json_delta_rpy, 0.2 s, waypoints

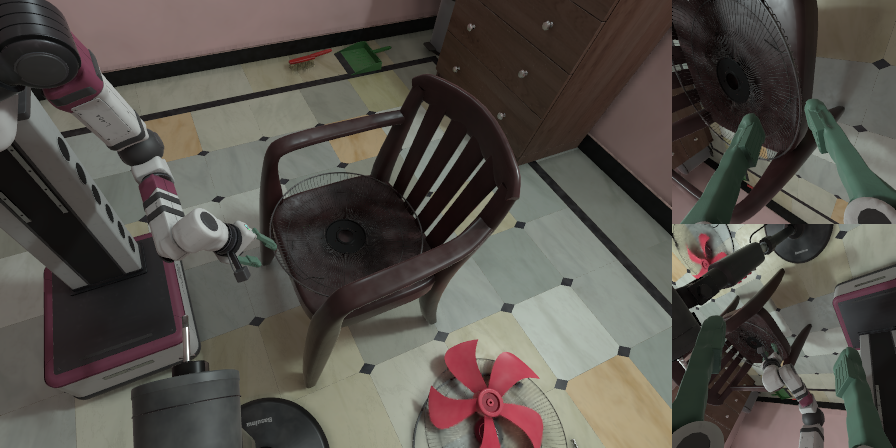R 527 53 932, -9 40 -91, -68 -69 -24, 100. L 218 446 586, -7 53 -84, 24 -81 -53, 40. Camera 696 385 1379, -51 27 -82, 39 92 6

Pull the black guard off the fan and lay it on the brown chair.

{"done": true}
